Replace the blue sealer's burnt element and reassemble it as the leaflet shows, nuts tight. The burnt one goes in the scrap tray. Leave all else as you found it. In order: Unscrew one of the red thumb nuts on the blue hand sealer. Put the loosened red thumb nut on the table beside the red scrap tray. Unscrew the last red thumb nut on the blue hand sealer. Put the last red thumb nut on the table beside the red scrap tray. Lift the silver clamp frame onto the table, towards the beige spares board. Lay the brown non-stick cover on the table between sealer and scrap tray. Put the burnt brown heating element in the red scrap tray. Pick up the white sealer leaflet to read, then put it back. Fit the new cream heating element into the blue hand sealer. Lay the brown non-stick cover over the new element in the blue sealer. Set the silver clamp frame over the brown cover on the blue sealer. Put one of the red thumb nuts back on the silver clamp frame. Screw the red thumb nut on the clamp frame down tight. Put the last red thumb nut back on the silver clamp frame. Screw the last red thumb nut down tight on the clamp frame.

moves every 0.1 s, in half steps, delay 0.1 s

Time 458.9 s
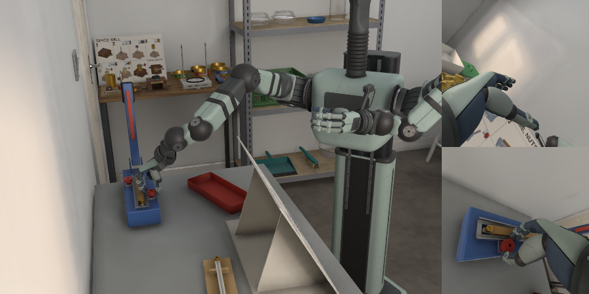C522 R441668587500600500417500556035t513516605i520562605m504567606r492534555e514595616 L554600549403483519517510598081t513510603i518411604m503411605r489410602e655573556

R508498498502552501500
hold
R504498507500502500500
R503498505
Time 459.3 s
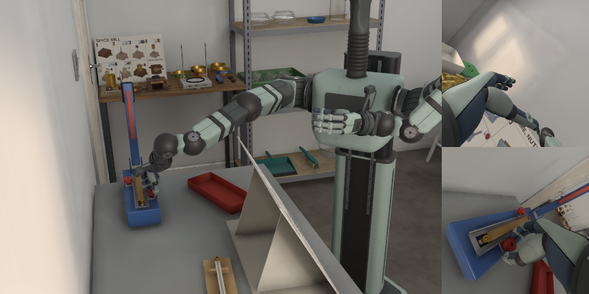C522 R442668586500600501445499583032t513517605i520562605m505562605r492534555e514612611 L555600548403483518517509598081t513510603i518411604m503411605r489410602e655573556

Rt500502500i500499500m500499500
Rt500505500i500495500m500495500
hold
R503498503498496500500t500505500i500495500m500495500
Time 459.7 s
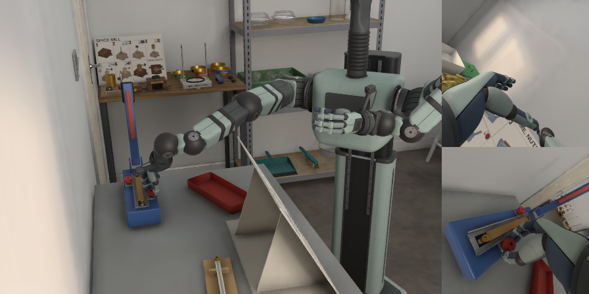C522 R442668586500600501445499583029t513519605i520560605m505560605r492534555e514612611 L555600548403483518517510598081t513510603i518411604m503411605r489410602e655573556

R503498503498492500500t500502500i500498500m500498500
R503498503500482500500t500506498i499498499m500498499
R501500504500466498500t501514496i499494498m500495498r500500498
R501500504500444498500t501515495i499493498m500495498
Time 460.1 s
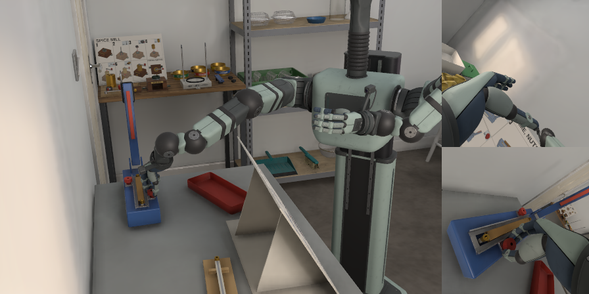C522 R442668586500600500440500580021t513522605i520557605m505556605r492534555e515609611 L555600548403483518517510598081t513510603i518411604m503411605r489410602e655573556

R503500503500424500500t501515496i499492498m500494498r500500497
R504502501500410500500
R504504499500398498500r500500498
R504504499498392499500t500516495i499490498m500493498r500500498
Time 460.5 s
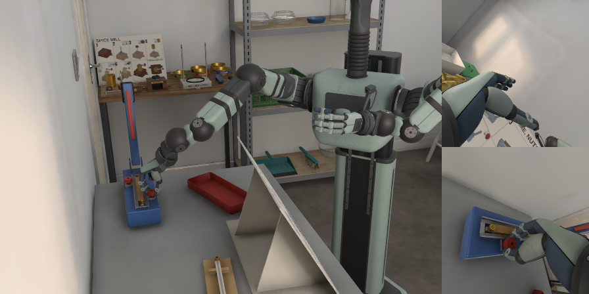C522 R442668586499600501408499540018t514524604i520556605m505555604r492534552e517589616 L555600548403483519517510598081t513510603i518411604m503411605r489410602e655573556

R503506497498390499500t500518494i499489497m500492497r500500498
R503508495498390499500t501519493m500491496r500500498
R503510495500390498500m500490496r500500498
R502510493500390498500r500501498
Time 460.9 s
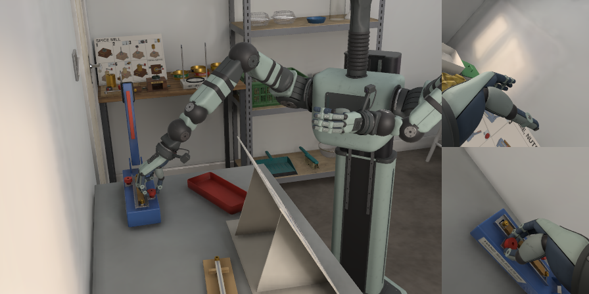C522 R441668586499600500407499463018t511525604i520555605m505555604r492534550e512578629 L555600549403483519517510598081t513510603i518411604m503411605r489410602e655573556

R502510493500390498500
R502510491500390498500
R504512491500390498500t506522493i499494499m500493498r500501499
R504512493500402498500
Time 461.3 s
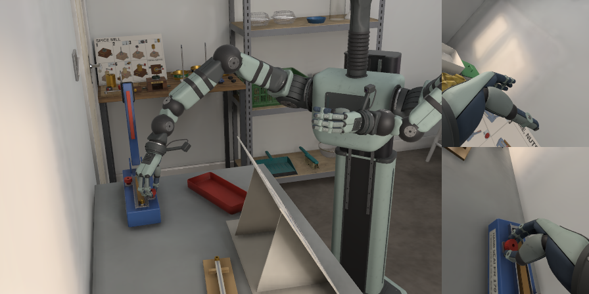C522 R441668585499600500460500408018t510522604i520551604m505553603r492535548e499584640 L555600549403483519517510598081t513510603i518411604m503411605r489410602e655573556

R502512493500422498500t506525492i499498499m500497499e447608535
R504510493500440500500e462602523
R502506491500448502500t501526492i499496498m500497500r499501500e477604506
R501502494500452502500e492596492
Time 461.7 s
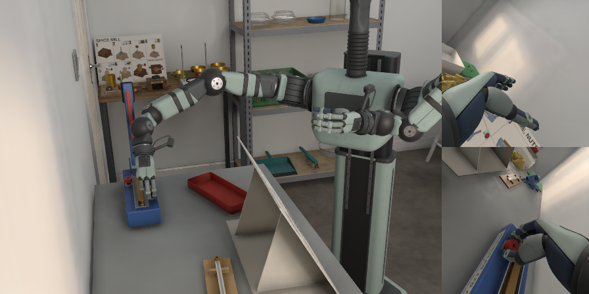C522 R441669585500600500518500402017t515520605i519550603m505549601r492535547e488604647 L555600549403483518517510598081t513510603i518411604m503411605r489410602e655573556

R501498496500470500500
Rt499524492
Rt499522492
Rt499521493
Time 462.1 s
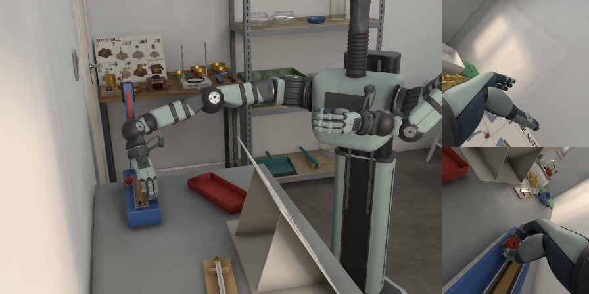C522 R441670585500600500539500408014t516522605i519550603m505548602r491536547e487617647 L555600549403483518517510598081t513510603i518411604m503411605r489410602e655573556

R504498499500500500500t499520493m500500499
hold
hold
hold
R505498495502504501500t498516495i500496499
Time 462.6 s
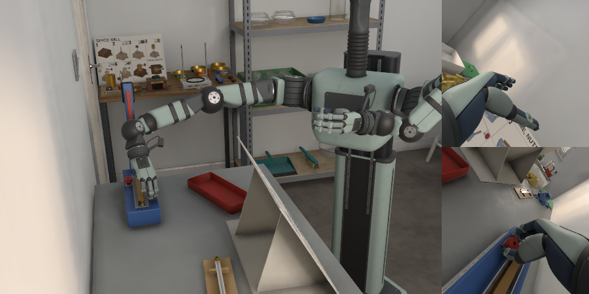C522 R441670585501600499540499408014t516523604i519551603m505549602r491536547e487617647 L555600549403483518517510598081t513510603i518411604m503411605r489410602e655573556

R506498490502508501500t499507499i500498500m500499500
R505498488502518501500t500499500i500501500m500501500
R506500490502532500500
R507500494500548500500i500502500
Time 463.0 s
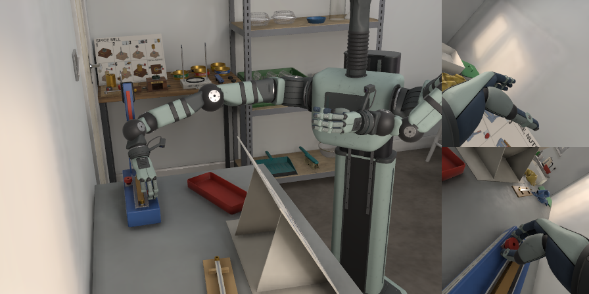C522 R441670585500600500534500406018t516519605i519550603m505548602r491536547e487614647 L555600549403483518517510598081t513510603i518411604m503411605r489410602e655573556

R506500501500560500500t501505499i500502500m500503501
R503496503502564500500t502505499i500503500m500505501e539410472
R501496504502576500500t503504499i500504500m500507501
R499496504502594500500t503504499m500507501
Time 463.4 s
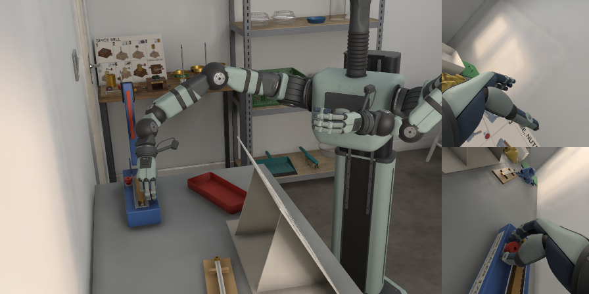C522 R442670584500600499497499400025t514514605i519553603m505551602r491536547e492595645 L555600548403483518517510598081t513510603i518411604m503411605r489410602e655573556

R498496507502608501500t503503499i500501500
R495496512504612501500t501500500m499506502
R491496513504612501500t500499500m499506502
R489496513502614501500t499499500m498506502
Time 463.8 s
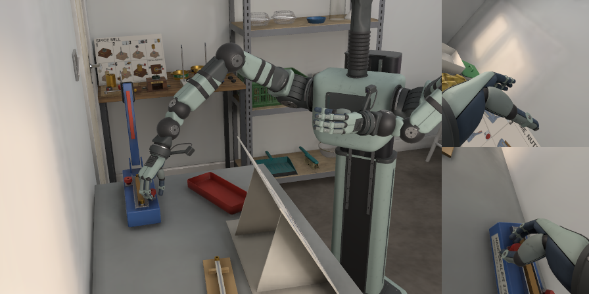C522 R443669583501600499433500426024t517518604i519555603m506554601r491536547e505580636 L556600548403483518517510598081t513510603i518411604m503411605r489410602e655573556

R485496516503616503500
R485494522505616503500
R484494528505618503500
R492496525502616501500
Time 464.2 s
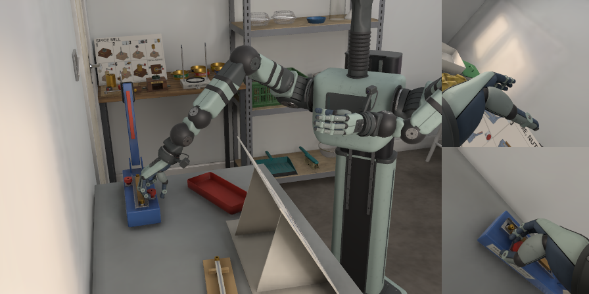C522 R443668582500600500400500496028t517517604i519555603m506560604r491536547e514581623 L556600547403483518517509598081t513510603i518411604m503411605r489410602e655573556

R499496513500610502500m499497499e513610435
R502496501500600502500m501496499e506624449
R503496497500586502500t498500500i500502501m501499500r500499503
R506496501502552501500t497500501i500504502m501501502r500499504e482586494
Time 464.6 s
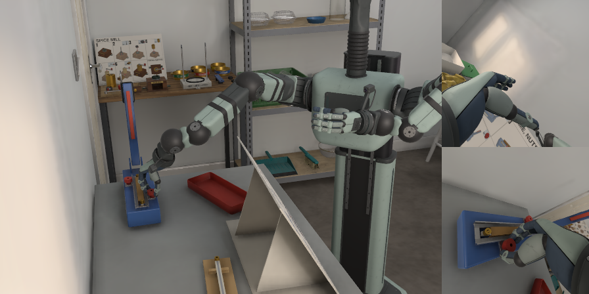C522 R441668586500600499427501569027t517517604i519555603m504558603r491536547e516601612 L555600549403483519517510598081t513510603i518411604m503411605r489410602e655573556

Rm501502502r500499504
Ri501502501r501499503
Ri501502500m500502500r501499503
Rt499503500i501498500m500499501r500499504
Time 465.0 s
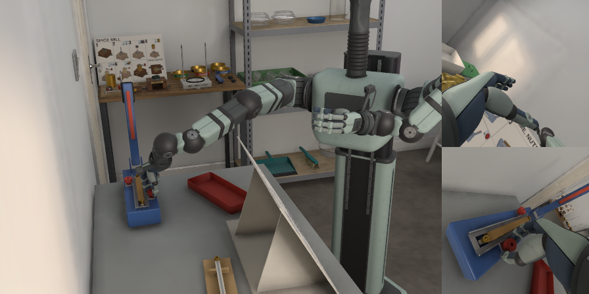C522 R442668586500600500445500583030t514517605i519559605m505559605r491535552e514610611 L555600548403483518517510598081t513510603i518411604m503411605r489410602e655573556

Rt499506500i500495500m500496501
R501500504500498500500t499506500
R503498505500496500500t500505500i500496500m500495500
R505496505500494500500t500506498i500497499m500498498r500500499
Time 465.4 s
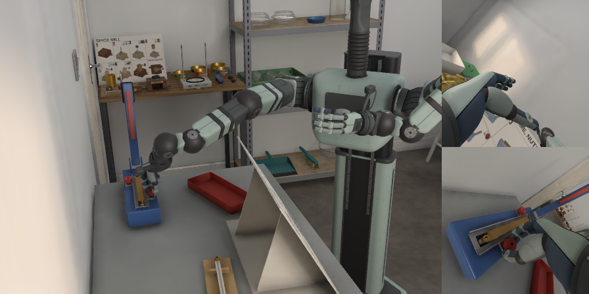C522 R442668585500600500444500583023t513521605i520556606m505557606r491534556e514610611 L555600548403483518517510598081t513510603i518411604m503411605r489410602e655573556

R503496503500482500500t501514496i499493498m500495497r500500497
R503498503498464500500t502521492i498489496m500492496
R503498503498436500500r500500498
R502500501500412500500t501521492i498488496m500491497r500500498
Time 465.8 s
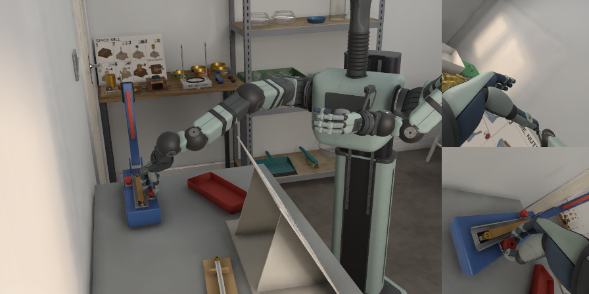C522 R442668586500600500433500574019t513524604i520556605m505554604r491534553e517603611 L555600548403483518517510598081t513510603i518411604m503411605r489410602e655573556

R504500501500396498500r500500498e500408543
R504502499498392499500t500520493r500500498
R503504497498390499500i498487496r500500498
R505506495498390499500
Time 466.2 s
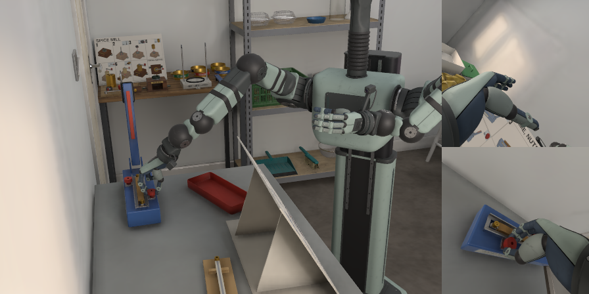C522 R442668586500600500401500514018t514525604i520556605m505555605r491534551e518583619 L555600548403483519517510598081t513510603i518411604m503411605r489410602e655573556

R505508495500390498500r500501498
R504508493500390498500
R504510493500390498500
R504510493498390499500t505521493i499489497r500501498
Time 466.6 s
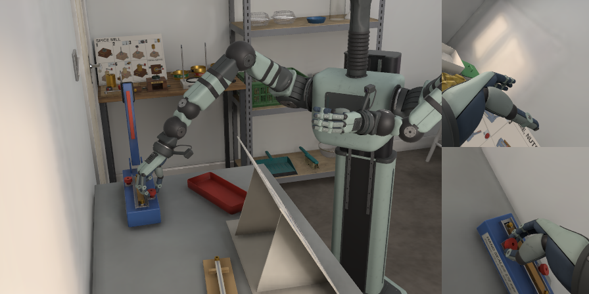C522 R441668586499600501421500439018t510524604i520554605m505555605r491535549e509578631 L555600549403483519517510598081t513510603i518411604m503411605r489410602e655573556

R504510491497390497500
R504512491500390498500t508523492i499493498r500501499
R504512493500410500500i499495499m500494498e433606545
R504510493500434500500i499497499m500497500e453598536
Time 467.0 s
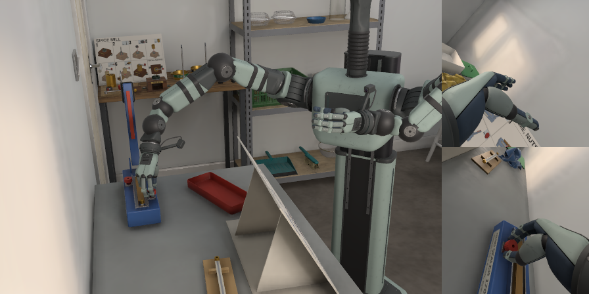C522 R441668585500600500487500401018t510520605i520550604m505551603r491536547e494592642 L555600549403483519517510598081t513510603i518411604m503411605r489410602e655573556

R504508493500448500500e470600520
R502502493500452502500t501525492m500501501e480606503
R501496494500460502500t498518495i500502500m500503501
R501496494500478500500t496517495m500500499
